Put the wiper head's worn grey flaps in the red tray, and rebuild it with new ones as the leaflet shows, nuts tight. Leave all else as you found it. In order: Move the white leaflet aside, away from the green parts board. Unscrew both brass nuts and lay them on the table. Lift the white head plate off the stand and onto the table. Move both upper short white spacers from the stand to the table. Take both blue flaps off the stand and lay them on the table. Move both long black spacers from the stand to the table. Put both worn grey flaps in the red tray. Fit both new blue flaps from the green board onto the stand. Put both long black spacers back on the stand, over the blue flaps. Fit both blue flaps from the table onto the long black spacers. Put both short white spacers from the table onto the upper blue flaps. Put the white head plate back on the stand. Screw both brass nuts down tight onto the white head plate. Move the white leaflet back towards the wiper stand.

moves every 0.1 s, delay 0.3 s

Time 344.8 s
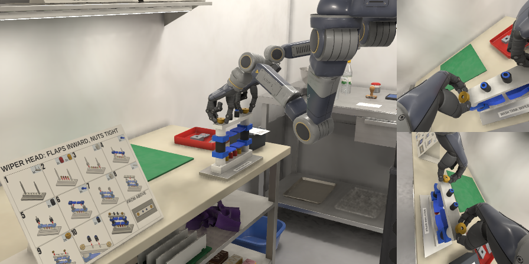C516 R545603692500600500401500485022t513528624i523566625m506564625r490540559l479540553e645541717 L520604655500600499587500450022t516473624i523436625m506435626r490460559l479461553e587592591

R499499497500545500500 L500500498500545500500
R499499497500551500500t504514497m500493498r499501499l500501499 L499500498500551500500t499488497i499504499r499499499l500499499
R499499498501553500500e451519485 L499499498500552500500t499487497i499505499m500506498r500498499l500499499
R498499498501553499500 L499499498500553499500t499485496i499506498e466480520
R498499498501553499500 L499499499500553499500
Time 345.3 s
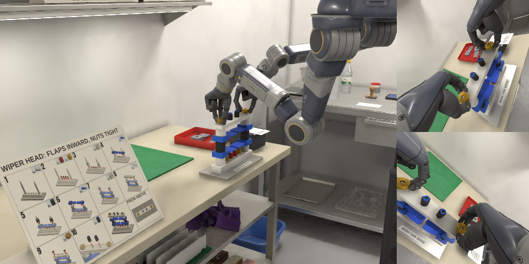C516 R545603692499600499418500557022t513528624i523566625m506564625r490541557l479541552e639548715 L520604654500600499529499404022t516473624i524437625m506435625r490459557l478459552e580592590

R499499498501553499500e452514473 L499499499500552500500
R499500498500552499500e456504475 L499499499500551500500t499486496
R499500498500543499500e463485485 L499499499500543499500
R499499499501523499500 L499499499500523499500
L500499500500507500500
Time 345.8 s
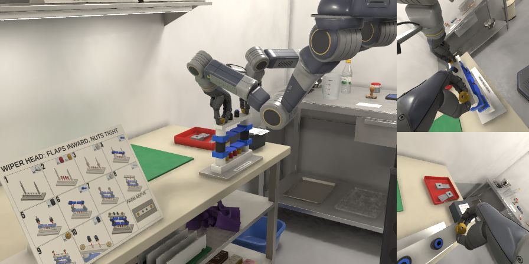C516 R545603692499600500504500600022t513528624i523566625m506564625r490542556l478542551e614557704 L520604654499600500435499424022t516473624i524437625m507435625r490457556l478458551e561582598

hold
Rt506514496m500492497r500501500
R499499499500498500500t503508498i500496499m500495498e498493502 L500499500499498500500t498492498i499504499m500504498
R499499499500494500500t500501500i500499500m500499500r500500499e500489505 L500499500499493500500t500499500i500501500m500501500
R499499499500483500500t499499500i500501500m500501500r500499500 L500499500499483500500t500501500i500499500m500499500
